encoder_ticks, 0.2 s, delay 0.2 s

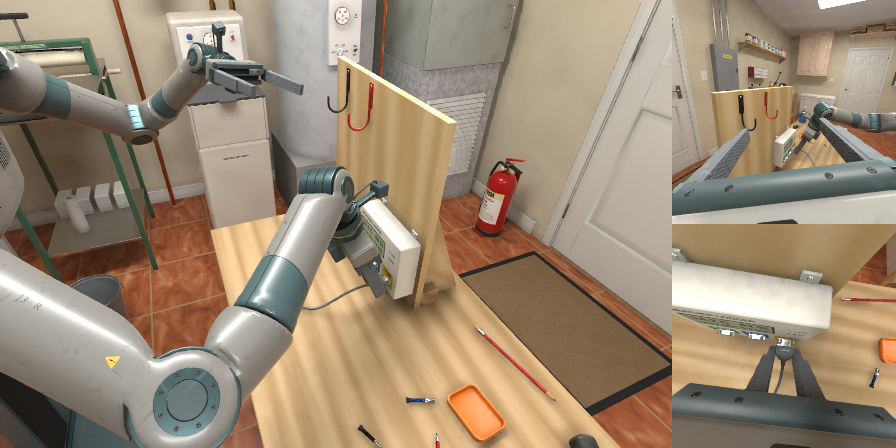R joints 54 39 -53 99 -133 90 45, 710 -268 63, 39 0 -92, 0 -100 0, 31. L joints 38 38 -22 118 -92 47 -8, 634 93 348, 44 -89 -7, -87 -45 20, 128. Torso joints 692. Camera 424 -738 612, 32 74 -59, 92 -39 1
2661,2492,1449,3177,537,3068,2565,31,2483,2481,1799,3387,1000,2581,1953,128,692

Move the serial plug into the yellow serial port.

2669,2481,1447,3147,532,3054,2551,0,2485,2479,1798,3381,1002,2581,1949,128,692
